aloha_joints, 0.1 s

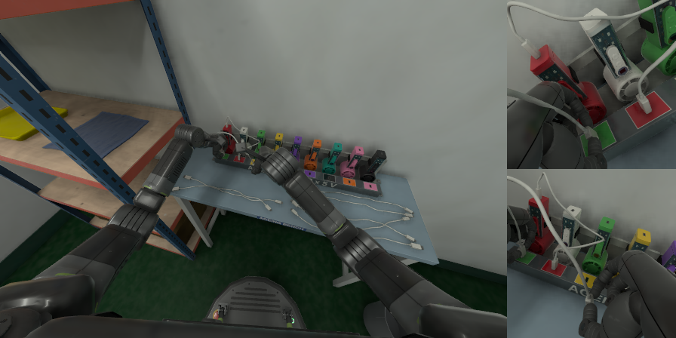R joints 38 9 -45 110 5 -88 70, 501 24 116, 17 39 -90, 97 -22 9, 1, tips 17 35 106, 18 58 107, 6 45 62, -10 43 56, -22 42 51. L joints 45 20 -26 76 36 -66 6, 631 169 48, 4 -14 -99, -96 26 -8, 7, tips 18 -31 107, 18 -60 107, 6 -45 63, -10 -43 56, -22 -41 51. Torso joints 293. Base. Camera 91 5 580, 65 4 -76, 5 -100 0
[0.782, 0.343, -0.454, 1.319, 0.633, -1.152, 0.108, 0.07, 0.018, -0.031, 0.107, 0.018, -0.060, 0.107, 0.006, -0.045, 0.063, -0.010, -0.043, 0.056, -0.022, -0.041, 0.051, 0.663, 0.153, -0.778, 1.911, 0.096, -1.530, 1.224, 0.01, 0.017, 0.035, 0.106, 0.018, 0.058, 0.107, 0.006, 0.045, 0.062, -0.010, 0.043, 0.056, -0.022, 0.042, 0.051, 0.293, 0.000, 0.000, 0.000]

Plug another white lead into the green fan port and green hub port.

[0.794, 0.337, -0.375, 1.242, 0.794, -1.156, 0.068, 0.10, 0.018, -0.030, 0.107, 0.017, -0.063, 0.107, 0.006, -0.045, 0.063, -0.011, -0.043, 0.056, -0.021, -0.041, 0.052, 0.663, 0.153, -0.778, 1.910, 0.096, -1.529, 1.224, 0.00, 0.018, 0.042, 0.103, 0.020, 0.049, 0.102, 0.006, 0.045, 0.063, -0.010, 0.043, 0.056, -0.021, 0.042, 0.051, 0.293, 0.000, 0.000, 0.000]
